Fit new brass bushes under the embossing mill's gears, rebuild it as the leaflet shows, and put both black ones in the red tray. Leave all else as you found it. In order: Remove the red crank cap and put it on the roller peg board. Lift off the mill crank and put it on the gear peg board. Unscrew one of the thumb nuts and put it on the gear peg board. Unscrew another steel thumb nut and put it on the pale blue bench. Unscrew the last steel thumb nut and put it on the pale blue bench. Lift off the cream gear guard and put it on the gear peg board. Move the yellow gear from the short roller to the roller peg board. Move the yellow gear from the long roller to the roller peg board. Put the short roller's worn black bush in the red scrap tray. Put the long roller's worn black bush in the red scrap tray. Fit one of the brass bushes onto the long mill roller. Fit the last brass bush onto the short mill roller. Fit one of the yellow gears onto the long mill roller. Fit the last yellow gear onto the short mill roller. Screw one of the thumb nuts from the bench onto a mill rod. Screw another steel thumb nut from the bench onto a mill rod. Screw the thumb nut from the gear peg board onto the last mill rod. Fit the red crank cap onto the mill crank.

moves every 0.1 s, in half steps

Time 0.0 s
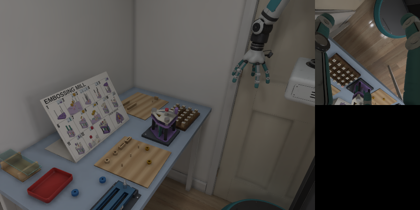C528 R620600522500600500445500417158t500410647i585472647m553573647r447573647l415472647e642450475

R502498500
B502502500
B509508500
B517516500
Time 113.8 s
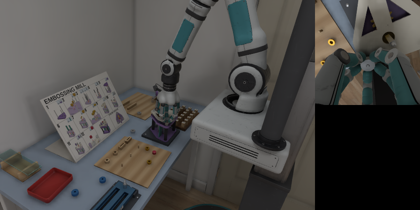C528 R516639480500600500596500472023t500481647i519494647m512517647r488516647l482494647e554486454

R502500500498498500500t500509494i483506491m490487491r510487491l517505491
R502500501498478500500t500510495r510487491
R502498501500454500500t500509495
R502498500500426502500l515506491
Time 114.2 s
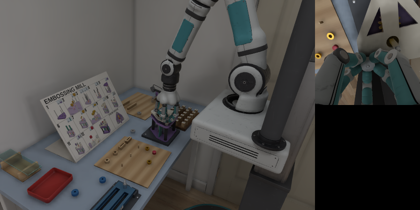C528 R516639480500600500599499489021t500482646i517495646m511516646r489515646l483494647e553486454

R502498500500406502500
R502498501500400500500
R502498501500398500500
R502498501500396500500
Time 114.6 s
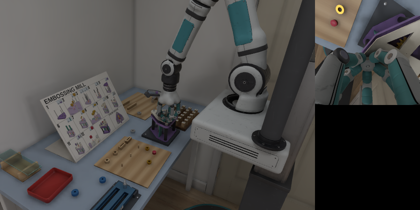C528 R516639480500600500575500566020t500482646i517495646m511516646r489515646l483494647e554486454

R502498501500396500500
R502498501500396500500
R502498501500396500500
R502498501500396500500
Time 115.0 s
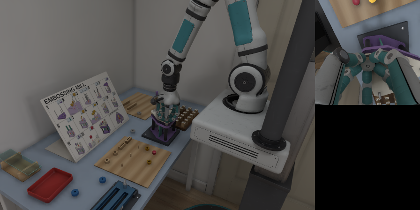C528 R516639480500600500506500600020t500482646i517495646m511515646r489515646l483494647e554486454

R500498502500398500500
R500498500498398500500
R500498500498396500500
R502498501500396500500
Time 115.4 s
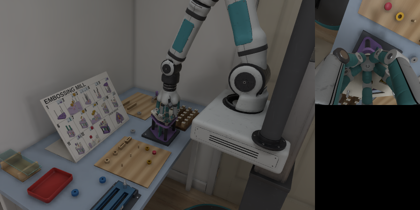C528 R516639480500600500442500581020t500482646i517495646m511515646r488515646l483494647e554486454

R502498501500396500500
R502498500500396500500i484504492m492488493r511489492l515507491
R502498500500398500500
R502498500500398500500
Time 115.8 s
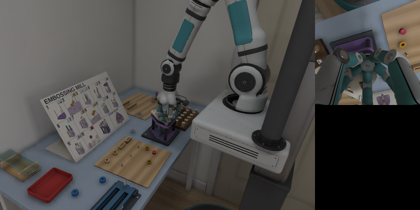C528 R516639480500600500401500516021t500482646i517494647m511515646r489515646l483495647e554486454

R502498500500396500500
R502498500500396500500
R502498500500396500500
R502498500500396500500
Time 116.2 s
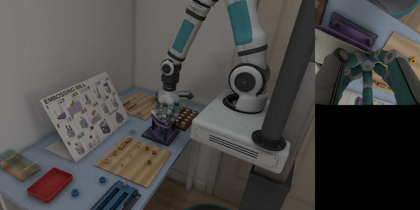C528 R516639480500600500425500434021t500482646i517494647m511515646r489515646l483495647e554486454

R502498500500398500500
R502498500500398500500i485506491m490489493r510488491
R502498500500396500500
R504498499500396500500
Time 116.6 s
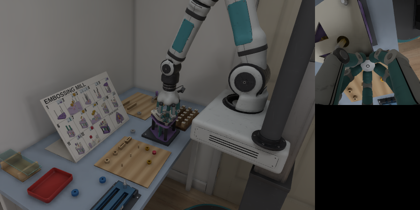C528 R516639480500600500493500400020t500482646i517494647m511515646r489515646l483495647e554486454

R504498499500396500500
R504498499500398500500t500508496i486505492m492490493r510489492l514505492
R504498499498412500500t500504498i494502497m496495497r505495497l507503497
R504498499498432500500t500499500i500500501m501500500r500501500l500501500
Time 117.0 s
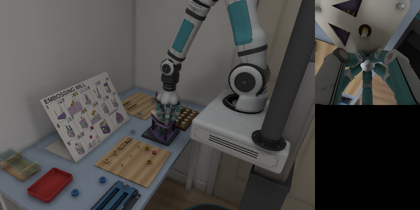C528 R516639480500600500559500419021t500482646i518494647m511516646r489515646l483494647e554486454

R504498499500476500500i501500500l499500500
R504500499500524500500m500501500r500501500
R502500501500564500500t500500499i501500499m500501499l499500499
R502498501500590500500t500499499i501500499m501502499r499501499l499500499
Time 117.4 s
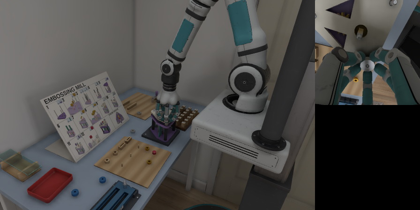C528 R516639480501600500537500407024t500480646i519494647m512517646r488517647l480494647e554486454

R502498500500602500500t500496499i504499499m503504500r497503499l496499499
R502498500500604500500t500496500m502503501r497503500
R502500501500606500500i503499500l497499500
R502500501502606500500t500499501l498499501
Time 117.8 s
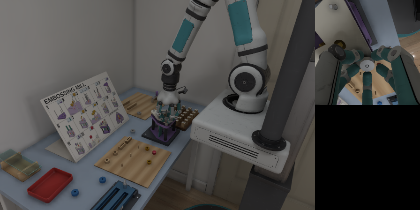C528 R516639480500600499469500405032t500476646i523493646m514520646r486519646l477493646e554486454

R502498501502604500500l499499500
R502498500500604500500l499499500
R502498500500606500500t500499500
R500498502500606500500m501500500
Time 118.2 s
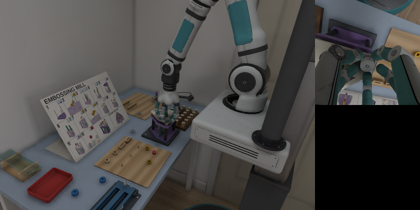C528 R516639480501600500406501465033t500475646i523493646m514520647r485520646l476492647e554486454

R500498502500604502500
R502500500500604502500
R504500499500606500500
R502498500500606500500
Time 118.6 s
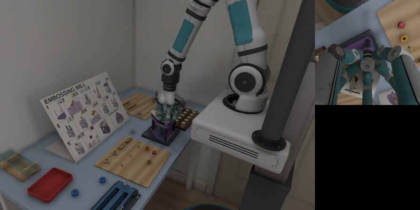C528 R516639480500600500406500533034t500475646i523493646m515520647r485520646l476492647e554486454

R502498501500604500500
R502498501500604500500
R502500501500606500500
R502500500500606502500
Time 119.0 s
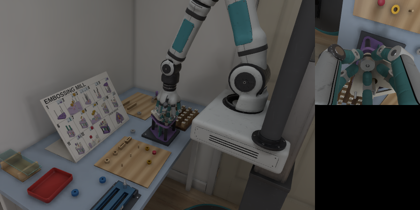C528 R516639480500600500467500595034t500475646i523493646m515520647r485520646l476492647e554486454

R502498500500604502500
R502498500500604500500
R502498501500606500500
R502498501500606500500
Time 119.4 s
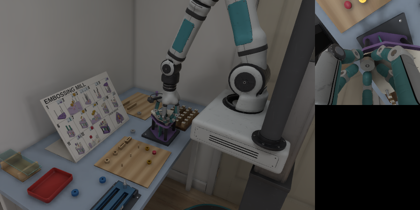C528 R516639480500600500545500589034t500475646i523493646m515520647r485520646l476492647e554486454

R502498500500604500500
R502500500500604502500
R502500500500604502500
R502498501500606500500
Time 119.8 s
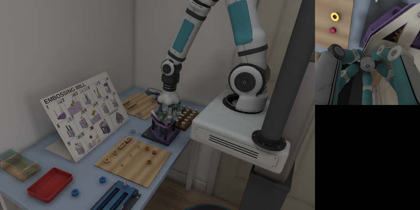C528 R516639480500600500595500531034t500475646i523493646m515520647r485520646l476492647e554486454

R502498501500606500500
R502500500500596500500t500502500i498501500m498497500r502498500l503501500
R502498500500574500500t500504500i496501500m497496500r503497500l505501500
R502498500500550500500t500504500m497496500r503496500
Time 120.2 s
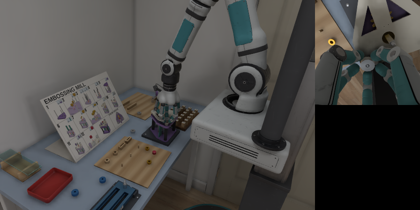C528 R516639480500600500595500468028t500477646i521493646m513517647r487518647l479493647e554486454

R502498501500524500500t500504500i496501500m496496500r503496500l505502500
Rt500504500i496501500m496496500r503496500l505502500
Rt500504500i496502500m496495500r502498500l503501500
Rt500501499i498501499m498497498r502497498l503501498
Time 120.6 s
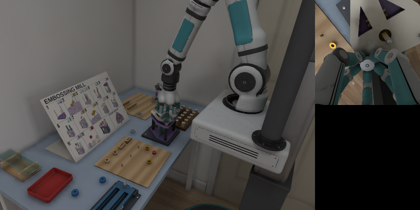C528 R516639480500600500592500462022t500480647i518494647m511515648r488516648l481494648e554486454

R502500500500488500500t500505497i492503496m494492494r506492495l509503495
R502500500500466500500t500509495i487504493m491488491r509488492l514505492
R502500500500442500500t500507496i490503494m493490493r507491494l511504494
R502498500500416502500
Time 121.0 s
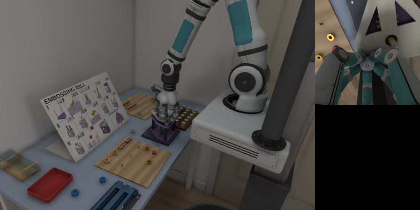C528 R516639480500600500600500494020t500481646i518494646m510515647r489514646l482494647e554486454

R502498500500400502500i490503494r507491494l511505494
R502498501500396500500t500508496i488503493m492489493r508490493l513505493
R502498500500396500500t500509495i486504492m491487491r509489492l515506491
R502498500500394500500t500510495
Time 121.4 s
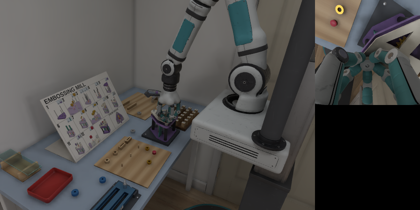C528 R516639480500600500581500558020t500481646i518494646m510515646r489514646l482494646e554486454

R502498500500394500500r509488492
R502498500500396500500l515505492
R502498500500396500500
R502498500500394500500
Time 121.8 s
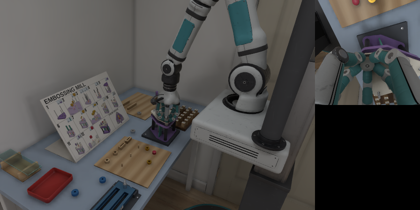C528 R516639480500600501505499600020t500481646i517494646m510514646r490514646l483494646e554486454

R502498500498394500500
R502498500500396500500
R502498500500396500500
R502498500500394500500
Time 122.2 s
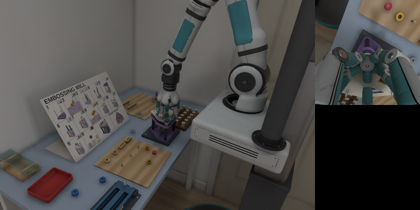C528 R516639480500600500432500574020t500481646i517494646m510514646r489514646l482494646e554486454

R504498499500394500500
R504498499500394500500
R504498501500394500500
R502498501500396500500
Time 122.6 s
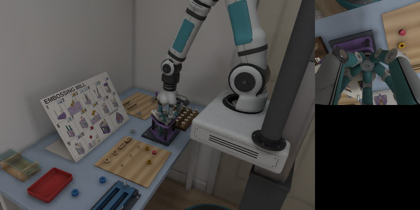C528 R516639480500600500401500512020t500481646i517494646m510514646r489514646l483494646e554486454

R502498500500396500500
R502498500500394500500
R502498501500394500500i486503492m492487492
R502498501500394500500
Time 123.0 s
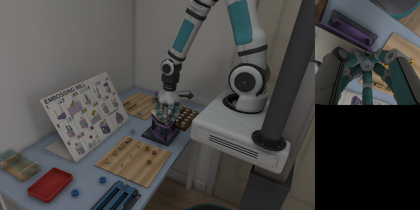C528 R516639480500600500428500430020t500481646i517494646m511514646r490514646l483494646e554486454

R502498501500396500500
R502498501500396500500
R502498501500394500500
R502498501500394500500
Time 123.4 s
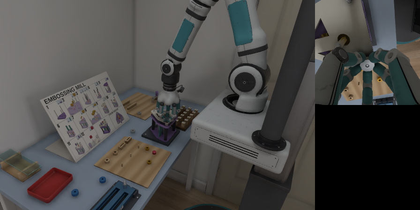C528 R516639480500600500500500400020t500481646i517494646m511514646r490514646l482494646e554486454

R502498501500396500500
R500498502500400502500t500507497i490502495m493491495r506492495l511504495
R500498502500418502500t500502499i497501499m498497499r502498499l503501499
R500498502500446500500t500499500i501500500m500500499r499500500l499500500
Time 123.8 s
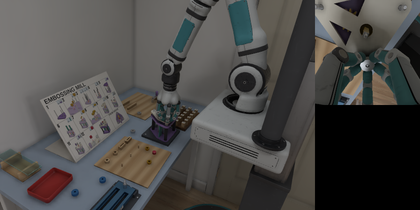C528 R516639480500600500562500421022t500481646i518494646m511515647r489515647l482494647e554486454

R502498501500494500500m500500499
R502500501500540500500t500499499m501500499r500500499l499500499
R502500500500576500500t500499500i501499500m501500500r500500499
R500498500500598500500t500497500i503499500m502502500r498502500l497498500
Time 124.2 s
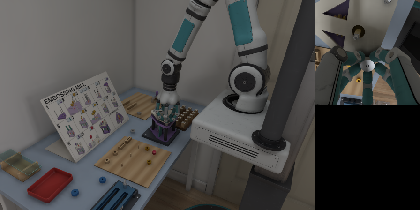C528 R516639480500600500530500405025t500479646i520493646m513516647r488516646l480494646e554486454

R502498500500604500500t500497500i504499499m501503499
R502498501500604500500t500498500i502499500m501502500r498502500l498499500
R502500501500606500500m501503500r498502500l498499500
R502500500500606500500t500499501i501500501
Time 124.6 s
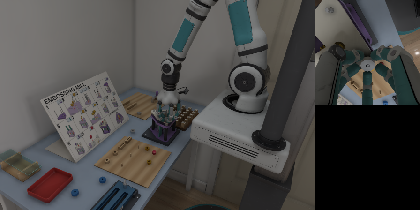C528 R516639480500600500461500408030t500477646i522492646m514518646r486519646l478492646e554486454

R502498500500604500500
R502498501500604500500i501500500l499500500
R502498501500606500500r500501500
R502500500500606500500
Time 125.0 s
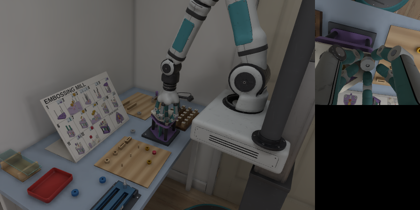C528 R516639480500600500404500473033t500476647i523492646m514520646r485520647l476492647e554486454

R502500500500604500500
R502498500500604500500
R502498501500606500500
R502498501500606500500
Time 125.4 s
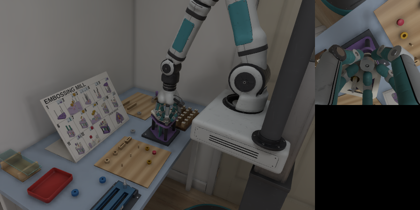C528 R516639480500600500409500541033t500476647i523492646m514520646r486520647l476492647e554486454

R502498501500604500500
R502498500500604502500
R502500500500606502500
R502500500500606500500
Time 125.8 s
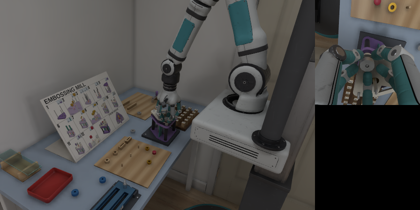C528 R516639480500600500475500597033t500476647i523492646m514520646r486520647l476492647e554486454

R502498501500604500500
R502498501500604500500
R502498500500604500500
R502500500500606500500
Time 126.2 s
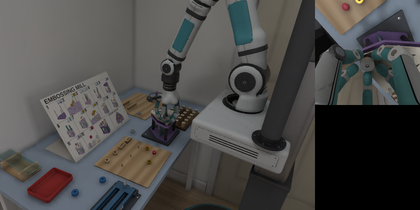C528 R516639480500600500551500586033t500476647i523492646m514520646r486520647l476492647e554486454

R502500500500606500500
R502498501500604500500
R502498501500604502500
R502498500500606502500
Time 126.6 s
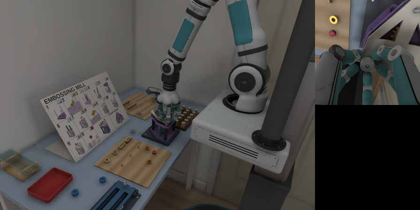C528 R516639480500600500594500533033t500476647i523492646m514520646r486520647l476492647e554486454

R504498499500604500500t500501500m500499500r500499500l501500500
R502498501500588500500t500505500i496501500m498497500r502496500l504502500
R502500501500566500500m497496500r503496500l505502500
R502500500500538500500t500505500i496502500m497496500r503496500l505502500
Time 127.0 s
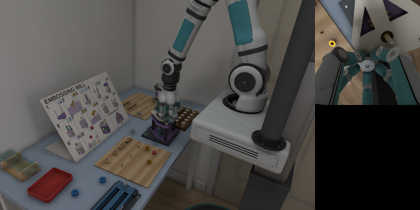C528 R516639480500600500594500465025t500480647i520493646m513517647r487517647l480494647e554486454

R502498500500514500500t500505500i496502500m497496500r503496500l505502500
Rt500501500i496502500m497496500r503496500l505502500
Rt500501499i499500499m499499499r501499499l501500499
R502500501500498500500t500506497i494502497m496494496r504494496l506502496
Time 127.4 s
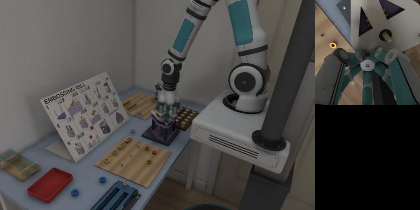C528 R516639480500600500593500462023t500481647i519494647m512516647r489516647l482494647e554486454

R502500501500480500500t500510495i489504494m493490493r507490493l512504493
R502498500500458500500t500513494i485505492m490487491r510487491l516505491
R502498500500430500500
R502498501500408500500t500511494
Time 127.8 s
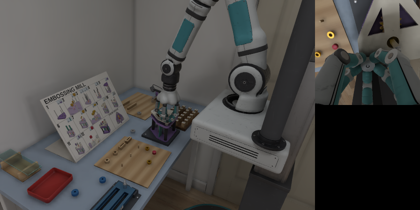C528 R516639480500600500600500492020t500483647i518495646m511516646r489515646l483494646e554486454

R502498501500398500500m492486492l514505492
R502498501500396500500i486503492
R502498501500394500500
R502498501500394500500
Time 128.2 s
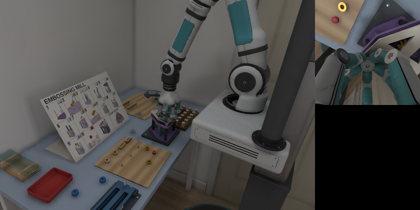C528 R516639480500600500569499572020t500482646i517494646m511515646r489515646l483494646e554486454

R502498501498394500500
R502498501498396500500
R502498501500396500500
R502498501500394500500
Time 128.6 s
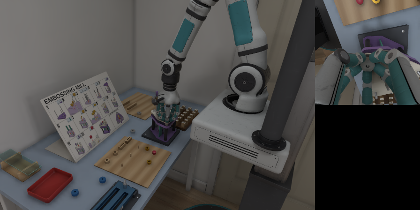C528 R516639480500600500497500600020t500482647i517494646m511515646r489515646l483494646e554486454

R502498501500394500500
R500498502500396500500
R500498500500396500500
R500498500500394500500
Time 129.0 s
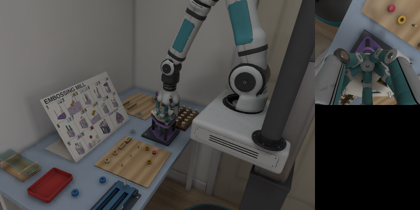C528 R516639480500600500427500568020t500482647i517494646m511515646r489515646l483494646e554486454

R502498501498394500500
R502498501498394500500
R502498500500394500500
R502498500500396502500
